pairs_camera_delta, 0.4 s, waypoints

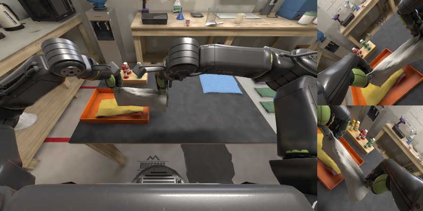R 9 -66 453, -1 61 79, -29 -76 58, 0, tips 15 37 125, 21 50 125, 4 47 125, -13 47 122, -28 49 110. L -176 -69 457, 1 60 80, -20 78 -59, 0, tips 16 -44 123, 21 -57 126, 4 -54 125, -12 -50 122, -28 -52 109. Base. Head 0 52. Camera 495, 0 -61 -79

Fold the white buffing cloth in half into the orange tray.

R: position x=+2 y=+0 z=+0 rotation rx=+0.0 ry=-0.1 rz=+0.0 thumb thumb_x=+1 thumb_y=+13 thumb_z=-4 index index_x=-1 index_y=-8 index_z=-3 middle middle_x=+1 middle_y=-2 middle_z=-1 ring ring_x=+0 ring_y=+1 ring_z=+0 little little_x=+0 little_y=+0 little_z=+0 | L: position x=+0 y=+0 z=+0 rotation rx=+0.0 ry=-0.1 rz=+0.1 thumb thumb_x=+0 thumb_y=-6 thumb_z=-2 index index_x=+0 index_y=+7 index_z=-2 middle middle_x=+0 middle_y=+1 middle_z=+0 ring ring_x=+0 ring_y=-1 ring_z=+0 little little_x=+0 little_y=+0 little_z=+0 | base forward=-2 left=+83 turn_left=-0.1 | head pan=+0.1 tilt=+0.0
